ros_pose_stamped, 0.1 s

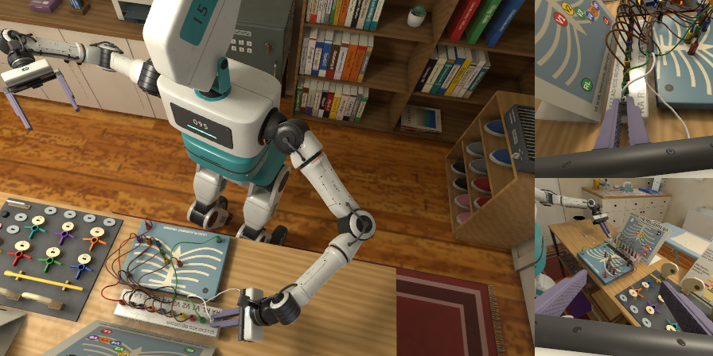R 308 -432 353, 42 79 -44, 88 -47 0, 128. L 536 262 74, 35 -64 -68, -88 -47 -1, 11. Base. Camera 639 459 1145, -48 -24 -84, -47 88 2
right_pose: {position: {x: 0.3080, y: -0.4318, z: 0.3528}, orientation: {x: -0.727, y: -0.437, z: -0.454, w: 0.273}}
right_gripper: {position: 0.1280}
left_pose: {position: {x: 0.5359, y: 0.2616, z: 0.0738}, orientation: {x: 0.784, y: -0.475, z: 0.344, w: 0.203}}
left_gripper: {position: 0.0108}
base: {forward: 0.0000, left: 0.0000, turn_left: 0.000}

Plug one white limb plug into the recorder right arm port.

right_pose: {position: {x: 0.3093, y: -0.4312, z: 0.3527}, orientation: {x: -0.727, y: -0.437, z: -0.453, w: 0.273}}
left_pose: {position: {x: 0.5355, y: 0.2622, z: 0.0610}, orientation: {x: 0.788, y: -0.476, z: 0.337, w: 0.200}}
left_gripper: {position: 0.0000}
base: {forward: 0.0002, left: -0.0001, turn_left: 0.000}
